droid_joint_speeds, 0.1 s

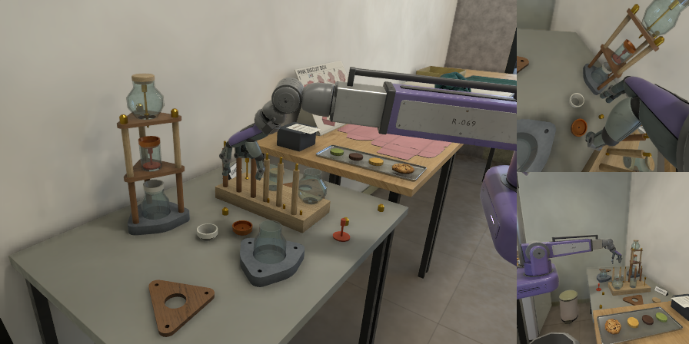R joints -10 94 84 -8 -58 12, 713 107 194, -2 -2 -100, 100 0 -2, 72, tips 15 4 122, 24 91 123, 6 91 123, -9 31 79, -18 32 70. Torso joints 602. Base. Camera 355 941 587, 32 -86 -40, -93 -36 2

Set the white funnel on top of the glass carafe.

[-0.04, -0.13, 0.060, -0.13, 0.10, 0.23, 0.23, 0.000, 0.000, 0.000, 0.000, 0.000, 0.000, 0.000, 0.000, 0.000, 0.000, 0.000, 0.000, 0.000, 0.000, 0.000, 0.000, 0.000, 0.000, 0.00]
